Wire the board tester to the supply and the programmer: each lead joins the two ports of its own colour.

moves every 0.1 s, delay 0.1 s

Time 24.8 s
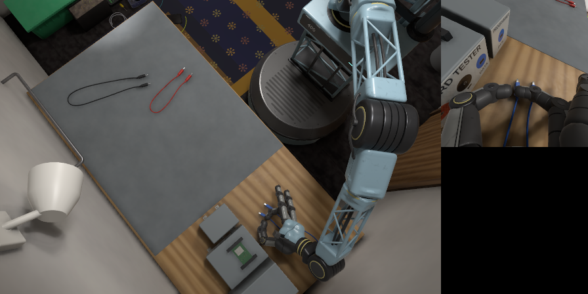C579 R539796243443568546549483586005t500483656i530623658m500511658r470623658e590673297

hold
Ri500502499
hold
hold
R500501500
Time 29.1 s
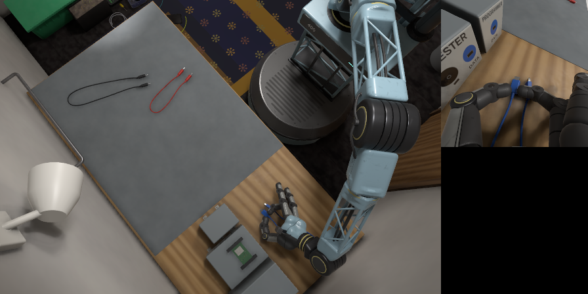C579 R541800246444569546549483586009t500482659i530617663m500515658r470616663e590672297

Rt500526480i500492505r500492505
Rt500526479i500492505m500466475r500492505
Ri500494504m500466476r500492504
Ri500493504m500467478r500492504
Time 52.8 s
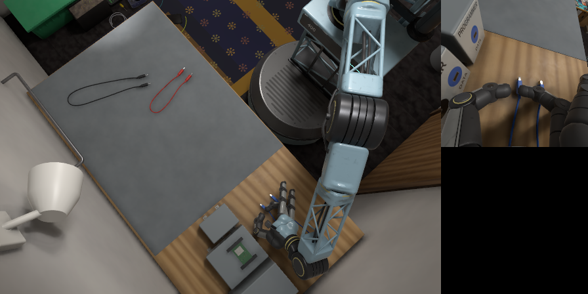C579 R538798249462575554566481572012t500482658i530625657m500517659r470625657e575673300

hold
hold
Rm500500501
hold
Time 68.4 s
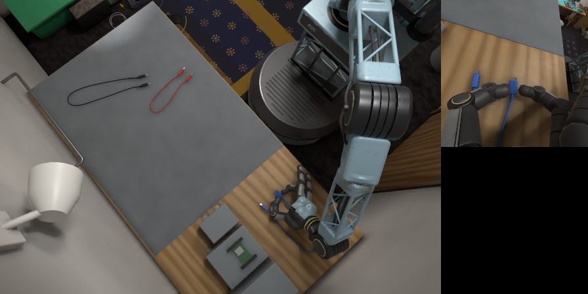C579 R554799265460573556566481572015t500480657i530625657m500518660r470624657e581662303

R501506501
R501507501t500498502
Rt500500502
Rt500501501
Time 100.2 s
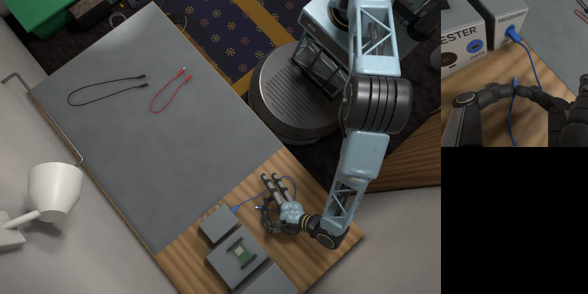C579 R538798252434571525509475596002t500486658i530624657m500511659r470625656e579658305

R501502506
R500502505
R500501505
R500501506
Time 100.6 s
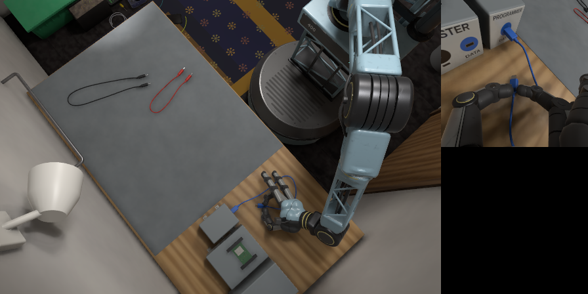C579 R538799254434571525509475596005t500486658i530624657m500514661r470625656e579657306

R500501505t500499500
Rm500499499
Rm500499499
Rt500499501
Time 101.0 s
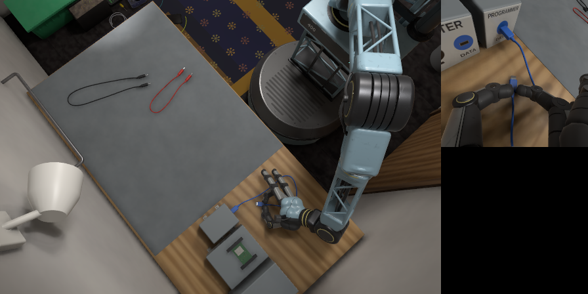C579 R538799256434571525509475596003t500486657i530624657m500513660r470625656e579656306

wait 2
R499501498
R499501496499500500500t500496502m500502500
R499502495498500500500t500494502m500503500
R499502496496500500500
R500502497496500500500t500494502
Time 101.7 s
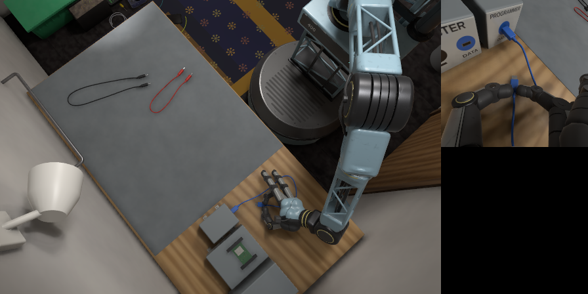C579 R538799254434571524509476597006t500485657i530624657m500514660r470625656e579656306

R500501499496500500500t500498501
R500500501t500501500
R500501502498500500500t500502499
R500501502
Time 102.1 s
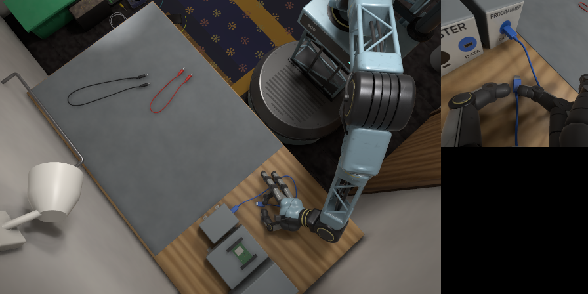C579 R538800254434572521509480598012t500481659i530624657m500516660r470625656e579655306

R501501503
R500501504
R500502504
R500502504
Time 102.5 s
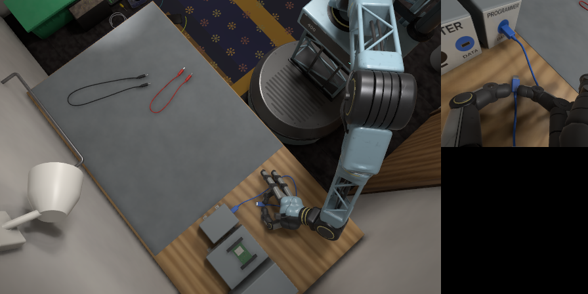C579 R538800255434573520509481598010t500482658i530624657m500515659r470625656e579655307

R500502504
Rm500502502
hold
hold
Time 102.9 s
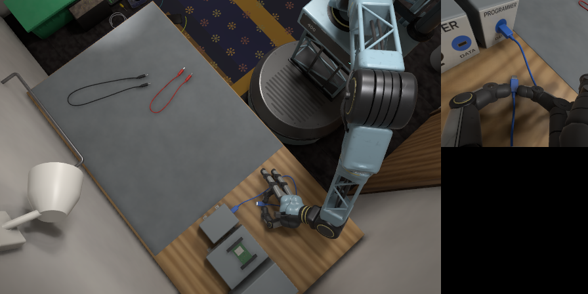C579 R538800256434573520509482598009t500482658i530624657m500514659r470625656e579654307

R500501502m500503502
R500500502
hold
R500501501m500502502
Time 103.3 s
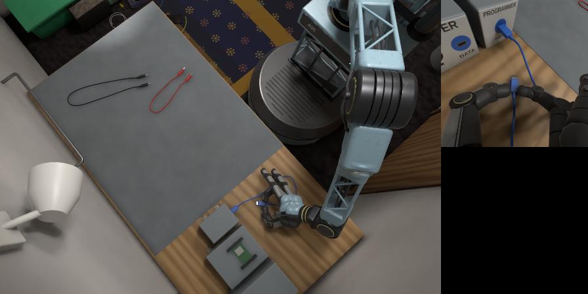C579 R538800256434573520509481598010t500482658i530624657m500515659r470625656e579654307

Rm500500501
R500502500m500499499
hold
hold
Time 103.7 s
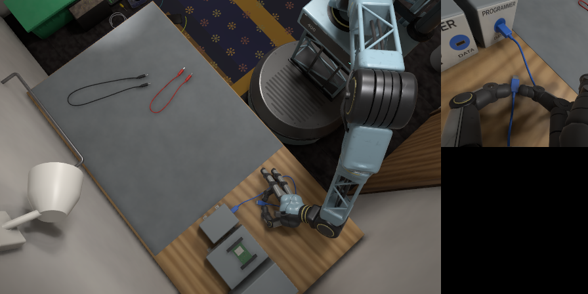C579 R538800256434573520509481598011t500482658i530624657m500517661r470625656e579654307

hold
Rm500499500
hold
R500500501
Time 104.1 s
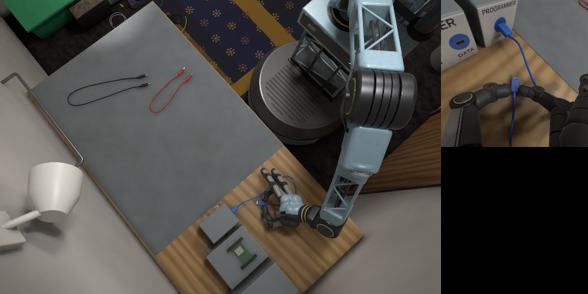C579 R538801256434573520509481598011t500482658i530624657m500516660r470625656e579654307

hold
Rt500503500m500496500
R500500500t500501500m500494500
R500501500t500503498i500499501m500493496r500499501
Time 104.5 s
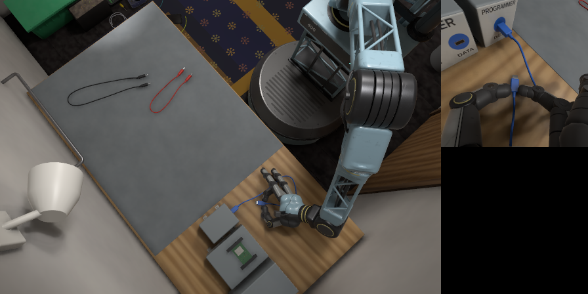C579 R538801256434573520509481598010t500482658i530624657m500516661r470625656e579654307

Rt500513492i500495504m500479486r500494505
Rt500522485i500493506m500466473r500493506
Rt500525483i500492506m500463469r500492506
Ri500492506r500492506
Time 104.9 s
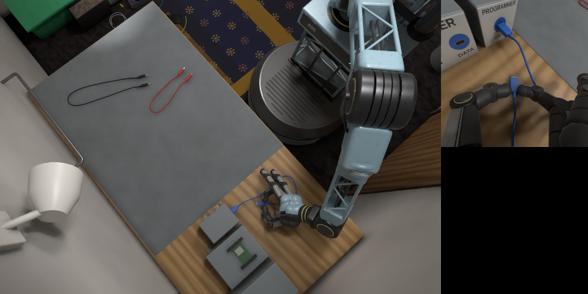C579 R538801256434573520509481598009t500483658i530620660m500515661r470620660e579654307

Ri500492506r500492506
Rt500525482i500492505r500492505
Ri500492505r500492505
Ri500492505r500492505
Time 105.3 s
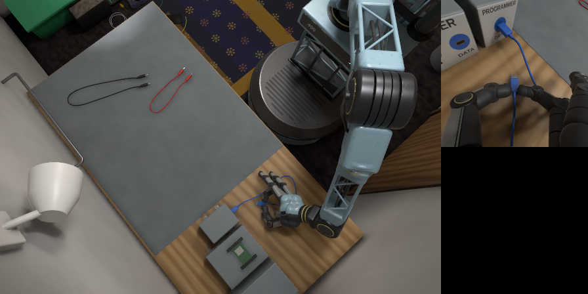C579 R538801256434573520509482598009t500483658i530612667m500515661r470612667e579654307

R500500501500499500500i500492505r500492505
R499491499499497500500i500492504r500492505
R499480497498493500500i500492504r500492505
R499474494496488500500i500494503r500493504
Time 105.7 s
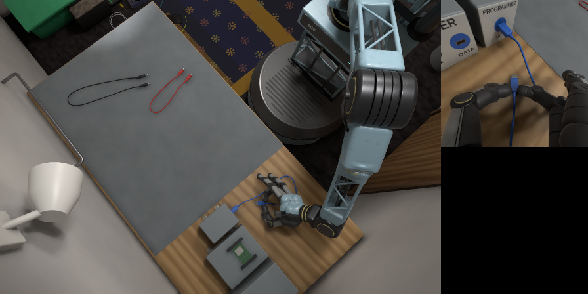C579 R539800256434573519508481598009t500483659i530601673m500515661r470603672e579653307

R499476493494484500500
R499483491494481499500
R499488491494480499500
R499492491494480498500
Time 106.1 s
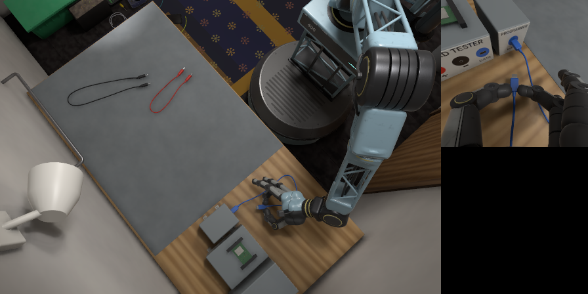C579 R538791253432574501488488599009t500483659i530595676m500515661r470597676e581642314

R499495490494481498500
R496497489495481497500
R494500488495481497500
R491502488496483497500
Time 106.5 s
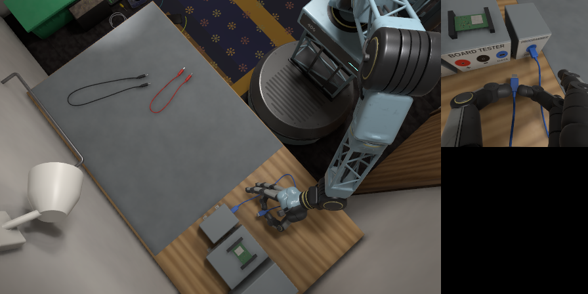C579 R538789249436574480465495593009t500483659i530595676m500515661r470597676e581635318

R491505489497487497500
R490506491498493498500
R492505493498497499500
R496503496499499500500
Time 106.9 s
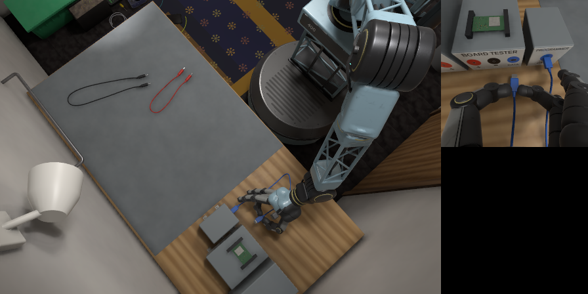C579 R534790243446576464446501584009t500483659i530595676m500515661r470597676e575635321

R498501498
hold
hold
hold
R494499496500499499500
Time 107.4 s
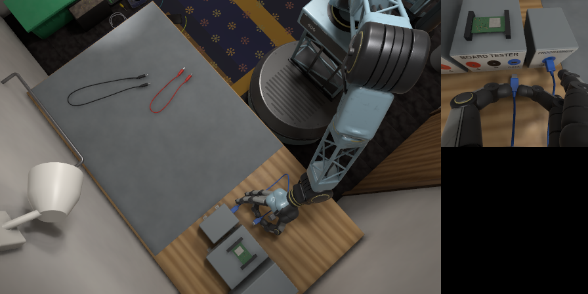C579 R533791242446575463445502583009t500483659i530595676m500515661r470597676e574636320

R489498492
R486498491500500499500
R490499492
R493500494
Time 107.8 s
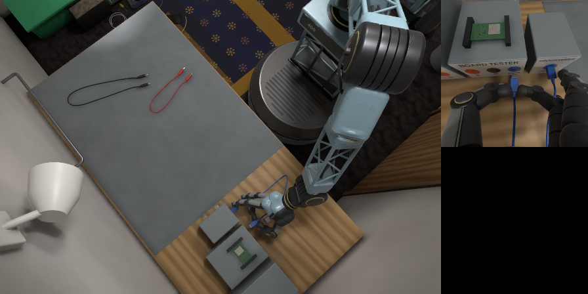C579 R529791239447576462444502583009t500483659i530595676m500515661r470597676e573636320

R494500496
R496500498
R497499498
R498499498t500526481m500462469
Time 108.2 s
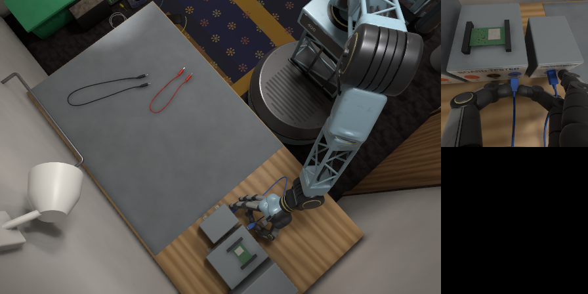C579 R527791238447576462444502583009t500483659i530595676m500515661r470597676e572637320

R497499497
R497498498
R496498498
hold
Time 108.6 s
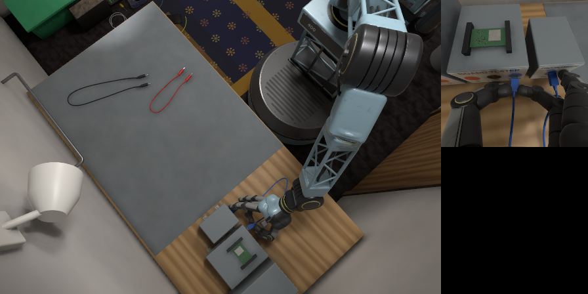C579 R527791237447576463445502583008t500483659i530595676m500515661r470597676e572637320

hold
R497498498
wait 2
R497498497499502501500
R496498496499504501500
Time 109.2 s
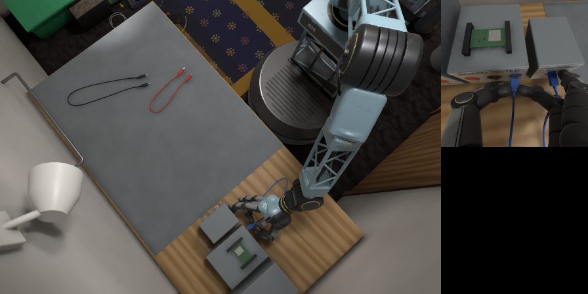C579 R527790237447576463445502583008t500483659i530595676m500515661r470597676e572637320

R496499495500506501500
R496499495500506500500
R496499495500505500500
hold
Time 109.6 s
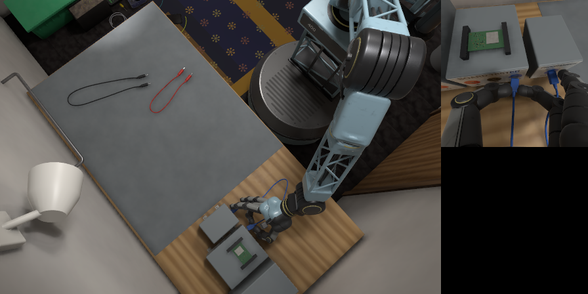C579 R527790236445576467451502587008t500483659i530595676m500515661r470597676e574638318

R495499497499499501500
R495499498499496501500e501499501
R495498498499495501500
hold
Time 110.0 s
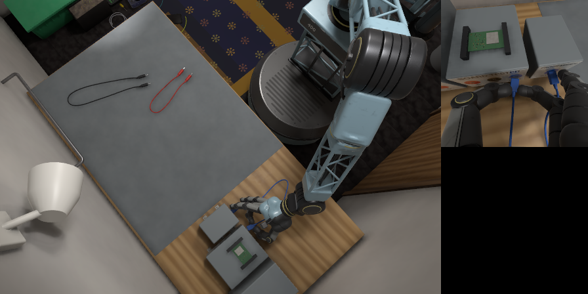C579 R527790236445576466450503586008t500483660i530595676m500515660r470597676e574638318

hold
hold
R497499498t500523482i500503499m500465473r500502498
R499500499500499500500t500511490i500514492m500480486r500513492
R499500500t500497497i500517491m500500497r500519489
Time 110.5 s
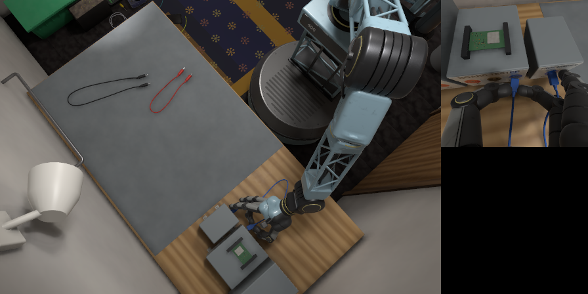C579 R527790236445576465448503586008t500483660i530597675m500515660r470598675e574638319

Rt500491500i500520487m500508500r500521487
R501499500t500491500i500517488m500511501r500515489
Rt500493500i500512490m500509502r500507494
Rt500497499m500503500r500505496
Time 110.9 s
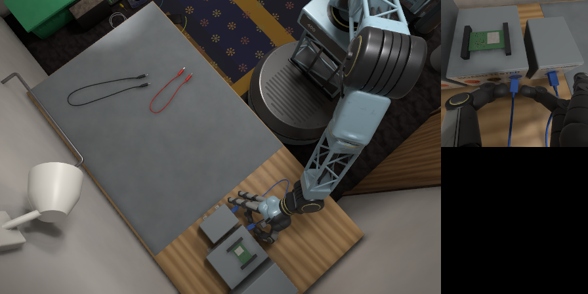C579 R527790236446576464448503585023t500476658i530620661m500522660r470621661e574638319

Rr500503497
hold
R500500501r500502498
R500502501499500504500r500504496
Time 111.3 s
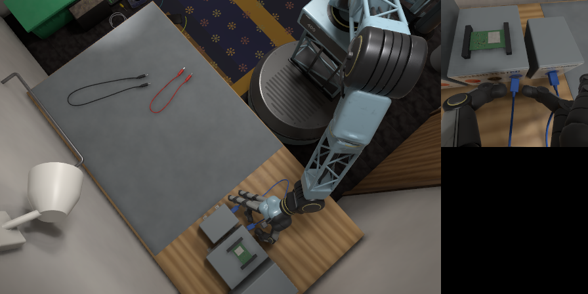C579 R527790236446576464448503585026t500474657i530624657m500524660r470622660e574638319

R501504502498500508500r500504496
R502507502497499513500
R502507502496499516500r500504496
R502507502497499515500
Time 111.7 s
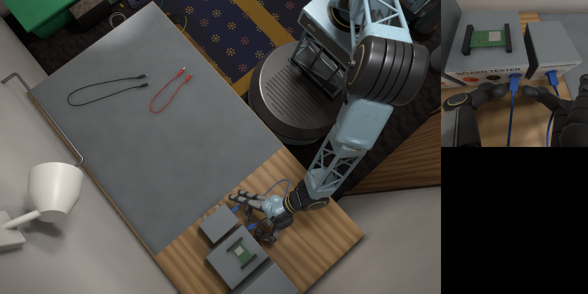C579 R527792237437568462447499585027t500474657i530624657m500524660r470622660e576641316

R502505501497499512500
R501503501498499508500
hold
R500501501499500502500
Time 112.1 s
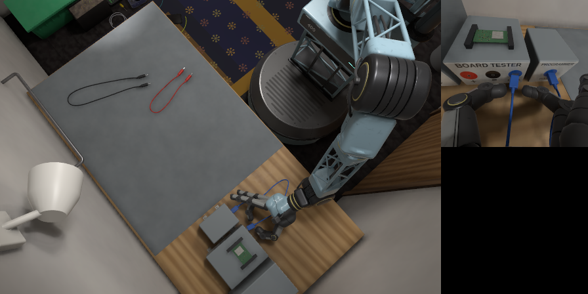C579 R527793237429557459446494584027t500474657i530624657m500524660r470622660e581647310

hold
R500501501500500501500
hold
hold
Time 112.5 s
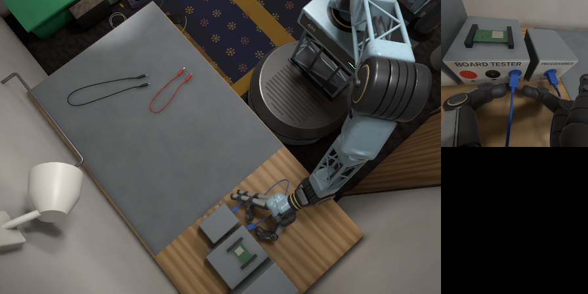C579 R527794237428556458446493584027t500474657i530624657m500524660r470622660e581648310

hold
R500499500
R500499499
R501499498t500503500m500497500r500503497
Rt500505500m500496500
Rm500496500
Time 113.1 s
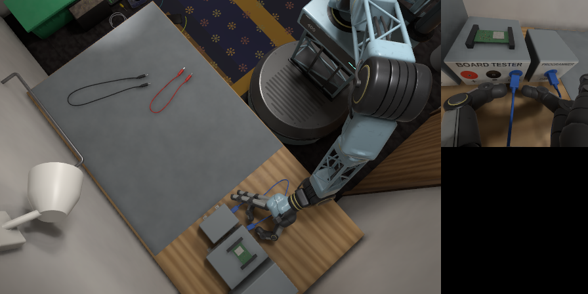C579 R528794237428556458446493584024t500475657i530624657m500522660r470621660e582648310

Rt500504500m500496500
Rm500496500
Rt500503500m500496500
Rt500503500m500496500
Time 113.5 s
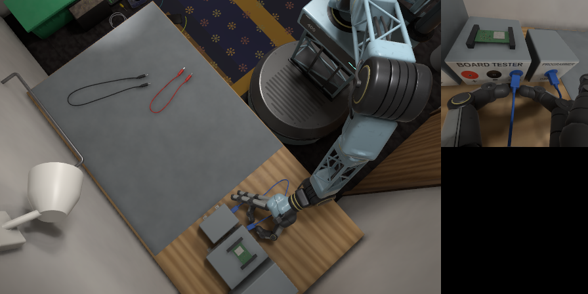C579 R528794237428556458446493584016t500479658i530624657m500518660r470621660e582648310

Rt500504500m500495500
Rt500502499i500499501m500495498r500503497
Rt500510494i500495505m500483490r500500499
Rt500517488i500493506m500472480r500497502
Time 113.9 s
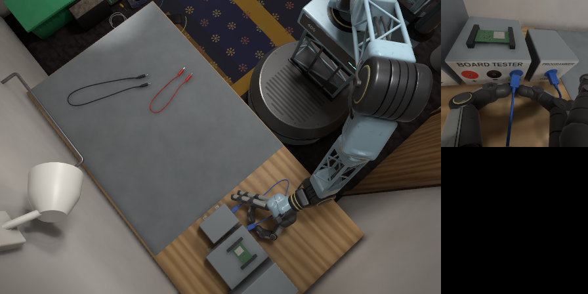C579 R528794237428556458446493584011t500481658i530624657m500515660r470620661e582648310

Rt500521486i500493506m500467474r500495504
R498499501t500522485i500492506m500466473r500495504
R496499503t500524484i500492506m500463471r500496503
R495499504i500492506r500497502
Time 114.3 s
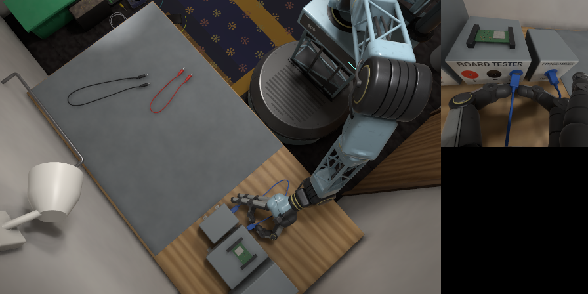C579 R528793237428556458446493584010t500482658i530615665m500515660r470611668e582648310

R493498505i500492505
R492499504t500525483i500493504r500498501
R491499501
R490500499i500494503m500463470r500497502
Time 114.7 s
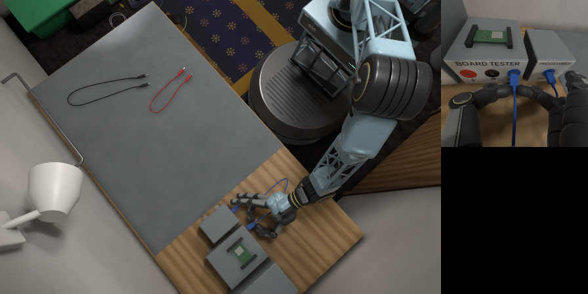C579 R527793238429556458445493583009t500482658i530605671m500514661r470608670e581647310

R489499498i500494503r500496502
R486499497i500494503
R485499496i500495502
R485500495i500495502r500496502
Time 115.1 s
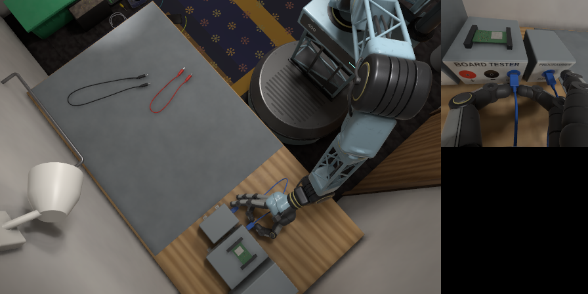C579 R526793238429556458445493583009t500482658i530599675m500515660r470604672e581647310

R487500494
R486500493r500495502
R499501500500500500500
Rr500496502
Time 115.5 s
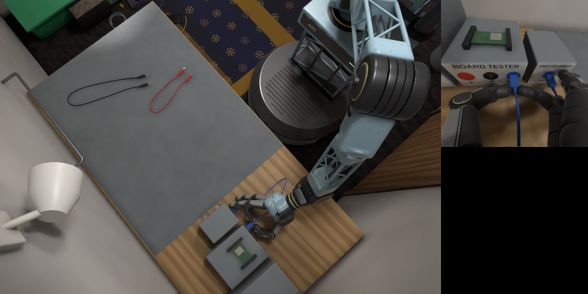C579 R526793238429556458445493583010t500482658i530595676m500515660r470599675e580648310

hold
hold
R498501499
hold
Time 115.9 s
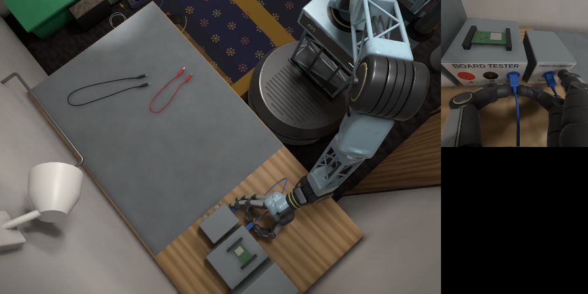C579 R526793238429555457445493583009t500482658i530595676m500514661r470596676e580648310

hold
R500500500
R501500501
Rt500526482r500499500
Rt500523485i500497501m500466474r500497501
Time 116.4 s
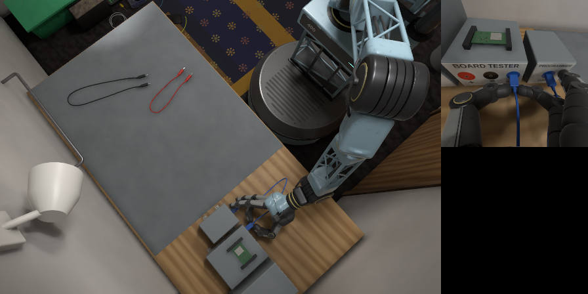C579 R526793238429555457445493583009t500482658i530595676m500514661r470596676e580648310

R500500501t500520488i500494502m500470479r500495502
R499500502t500517490i500493503m500474483r500494502
Rt500514492i500497502m500478487
Rt500516490i500501500m500476484r500500499
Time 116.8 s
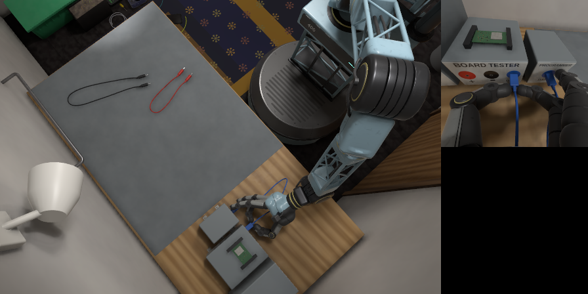C579 R527793238429556457445493583009t500482659i530589678m500514661r470590678e580647310

Rt500518488i500504498m500472481r500503499
Rt500521486i500504498m500468477r500504499
Rt500523484m500465473r500503499
Rt500526481i500502499m500462469r500502499
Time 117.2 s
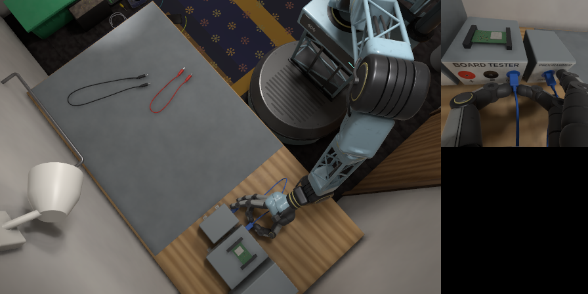C579 R527793238429556457445493583008t500482659i530593677m500514662r470593677e580647310

Rt500527480m500461467
hold
Ri500501500
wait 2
Rt500525482i500502499m500463470r500502499
Rt500516489i500513493m500476482r500513493
Rt500504496i500524485m500495494r500525485
Rt500498498i500521486m500504498
Ri500515489r500514490
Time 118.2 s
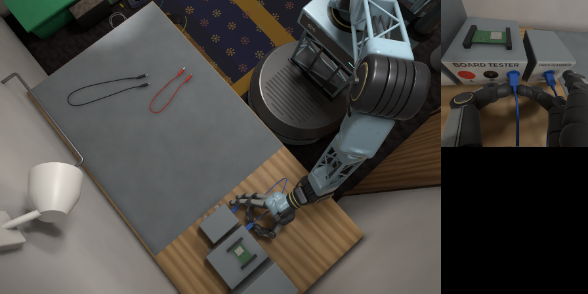C579 R526793238429556457445493583009t500482659i530607670m500514661r470607670e580647310

Rt500498499i500508494m500504500r500509493
Rt500498500i500505496r500506495
Rt500499500i500504497m500501500
hold
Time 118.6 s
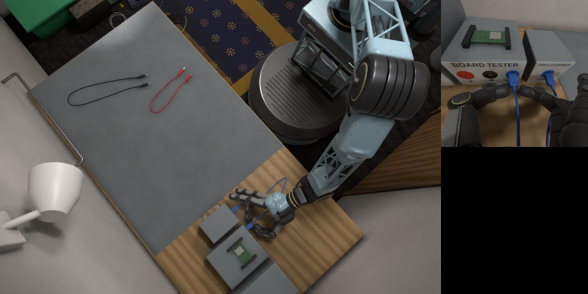C579 R526793238429556458445493583015t500480657i530623658m500518660r470624658e580647310

Rm500499500
hold
R500500500
R502498501500500499500
R506494505500500498500
R514486509500500494500
R525475513500500488500
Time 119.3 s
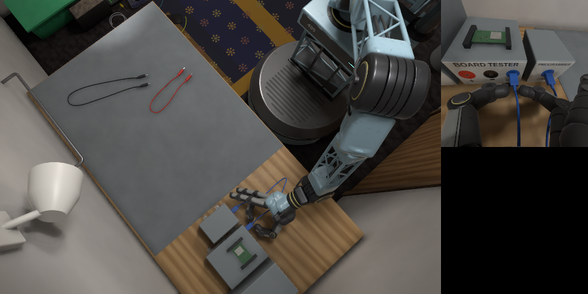C579 R527793239429557458445494583015t500479657i530625657m500518660r470624657e580646311

R531468516500499483500t500497500m500504500
R529468518500497482500t500496500m500505500
R516474521501494484500
R497483527501490490500
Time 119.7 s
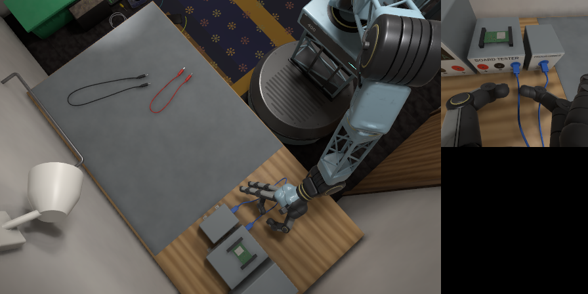C579 R538782245442569456444505583020t500477658i530625657m500520660r470624657e579630324

R482489532500488495500
R475494534500487498500
R473495532499487499500e460490533
R472496531499487501500e466492530
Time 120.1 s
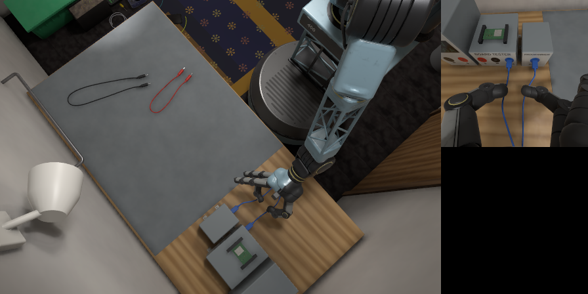C579 R536777254454573450435510575023t500476658i530625657m500522660r470624657e568620338

R471498530499487501500e472495526
R471500530499487502500e475496524
R470499530498487502500e476498523
R469499531498488502500e475499523
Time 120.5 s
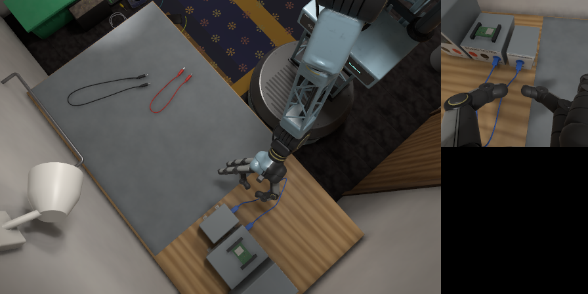C579 R524776268463572441421509560023t500476658i530625657m500523660r470624657e556618348

R469500530498488502500e476501522
R468500530497487503500e476502520
R468501530497487503500e477504519
R467500531497487503500e472505525
